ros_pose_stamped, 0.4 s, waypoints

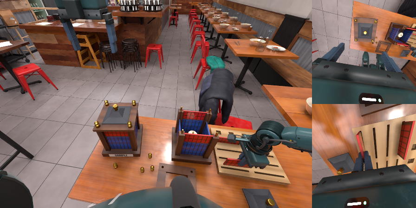R 413 -298 94, 1 0 -100, 100 5 1, 5. L 476 263 510, 0 0 -100, 0 -100 0, 110. Base. Camera 112 14 638, 74 13 -66, 17 -99 0
right_pose: {position: {x: 0.4126, y: -0.2977, z: 0.0941}, orientation: {x: 0.691, y: 0.723, z: 0.003, w: 0.002}}
right_gripper: {position: 0.0049}
left_pose: {position: {x: 0.4761, y: 0.2632, z: 0.5096}, orientation: {x: 1.000, y: 0.000, z: 0.000, w: 0.000}}
left_gripper: {position: 0.1100}
base: {forward: 0.0000, left: 0.0000, turn_left: 0.000}

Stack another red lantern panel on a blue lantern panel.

right_pose: {position: {x: 0.4421, y: -0.2595, z: 0.1918}, orientation: {x: 0.510, y: 0.860, z: 0.002, w: 0.001}}
right_gripper: {position: 0.0000}
left_pose: {position: {x: 0.4763, y: 0.2630, z: 0.5101}, orientation: {x: 1.000, y: 0.000, z: 0.000, w: 0.000}}
base: {forward: -0.0001, left: -0.0001, turn_left: 0.000}
